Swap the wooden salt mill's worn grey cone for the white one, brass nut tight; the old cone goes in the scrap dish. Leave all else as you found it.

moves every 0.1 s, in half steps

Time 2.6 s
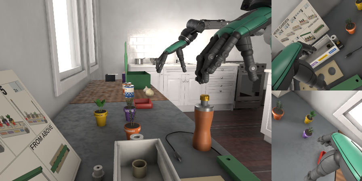C512 R545520454501600500400501495096t515488623i521606624m504606625r487607622l472604602e648466487 L552514345500600499600500504096t515512623i521394624m504394625r487393622l472396602e596485265

hold
R500506500e498516504 L500506500e495522503
R498522501e496540505 L500522500e487562510
R497542499e493558504 L498544501501500497500e479598515
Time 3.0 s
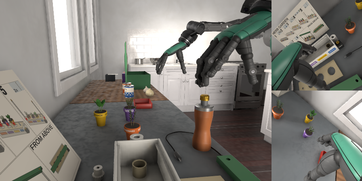C512 R545523454501600500400501496096t515488623i521606624m504606625r487607622l472604602e647470488 L552517345500600499600500504096t515512623i521394624m504394625r487393622l472396602e595491266

R497556499501500497500e494560501 L497558499e476614519
R497558499e496554500 L497560499e477616521
R500552500e499544498 L500552500e480606521
R502540499e502538496 L503542501e481594523
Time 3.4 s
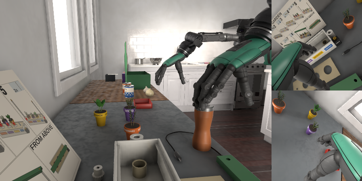C512 R544535454502600501400502496096t515488623i521606624m504606625r487607622l472604602e646481488 L552529345501600500600499504096t515512623i521394624m504394625r487393622l472396602e591514270

R503528498e506534494 L504530500e478578522
R504512500499500503500e509528495 L504514500498500501500e477548516
R503500501 L503500501
hold
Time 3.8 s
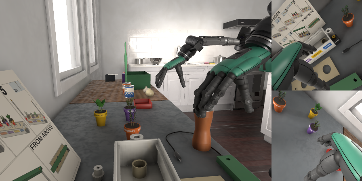C512 R545537454500600500400500496096t515488623i521606624m504606625r487607622l472604602e648487487 L552531345500600499600500504096t515512623i521394624m504394625r487393622l472396602e587525273

hold
hold
hold
hold
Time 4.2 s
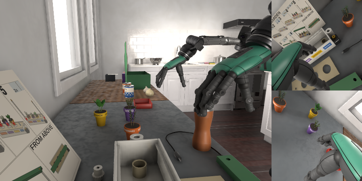C512 R545537454501600500400501496096t515488623i521606624m504606625r487607622l472604602e648486487 L552531345500600499600500504096t515512623i521394624m504394625r487393622l472396602e587524273

Ri501500500r500489501l500498501
Ri502500500m501500500r500458494l502476507
Ri502500500m502500500r502437467l506446496
Rm502500500r503449447l507439468
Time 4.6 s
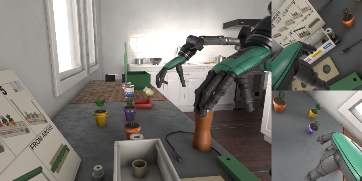C512 R545537454501600500400501496096t515488623i523605624m505606625r488550603l476563606e648486487 L552531345500600499600500504096t515512623i521394624m504394625r487393622l472396602e587525273

Rr502477457l505461455
Rl501489465
Rr500500496l500500486
Rr500500498l500502495
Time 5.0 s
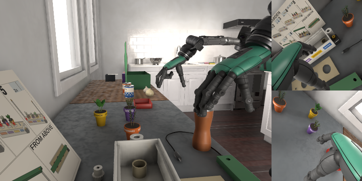C512 R545537454501600500400501496096t515488623i523606624m506606625r490540571l478538563e648487487 L552531345500600499600500504096t515512623i521394624m504394625r487393622l472396602e587525273

Rr500500498l500501497e498516504
Rr500500498e494534509
Rr500500498l501500498e493546511
R500498500r500500498e492544510 L500498500
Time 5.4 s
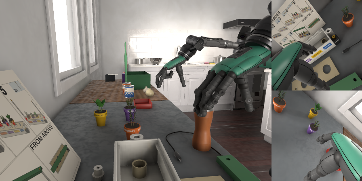C512 R545537454500600500400500496096t515488623i523606624m506606625r490540568l479539560e647492488 L552531345500600499600500504096t515512623i521394624m504394625r487393622l472396602e587524273

Re490538506
R500498500r500501499e491534505
Rr500501499e493530504
hold
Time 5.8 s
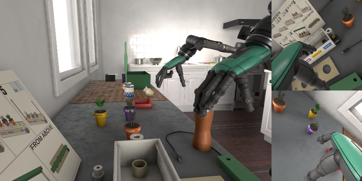C512 R545537454501600500400501496096t515488623i523606624m506606625r490540567l479539560e646499490 L552531345500600499600500504096t515512623i521394624m504394625r487393622l472396602e587524273

R500500500502500499500e492520502
Re492522502
Re495522503
hold
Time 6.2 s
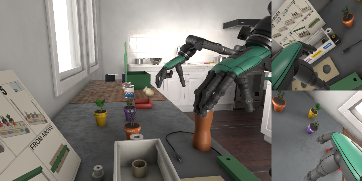C512 R545537454501600500400501496096t515488623i523606624m506606625r490540566l479539560e644503490 L552531345500600499600500504096t515512623i521394624m504394625r487393622l472396602e587525273

Re495516503
hold
R500496500501500502500e497516502
Re497514502
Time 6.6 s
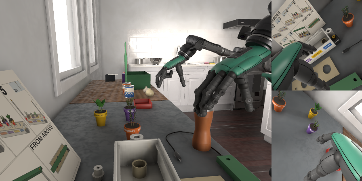C512 R545537454501600500400501496096t515488623i523606624m506606625r490540566l479539560e644506490 L552531345500600499600500504096t515512623i521394624m504394625r487393622l472396602e587525273

hold
R501498502e496512500 Le502498499
Re497514502
R503492489501504502500t500504501i500493501m500496500 L501502502505500501500t500497501i500503501m500504500r500504500l500503502e508498490
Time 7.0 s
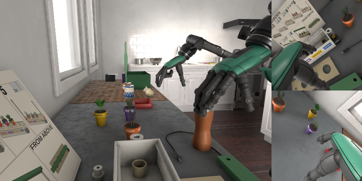C512 R545537454500600500400500496096t515488623i523605624m506606625r490540566l479539560e643509490 L552531345500600499600500504096t515512623i521394624m504394625r487393622l472396602e586525273

R509484450501518506500t500509501i500487501m500491500e484502500 L500506507523502500500t500491501i500509501m500510500r500510500l500507504e521510473
R514466412500530512500t500511501i501486501m500488500 L498506513541504498500t500488501i500511501m500512500r500512500l500509505
R517460394501534509500t500513500i501488500m500488500 L499514510547504497500t500489500i500511500m500511500r500511500l501509504
R517462394500534504500t500512500i500489500m500488500 L497514511548504499500t500493501i500503500m500502500r500505500l501504502
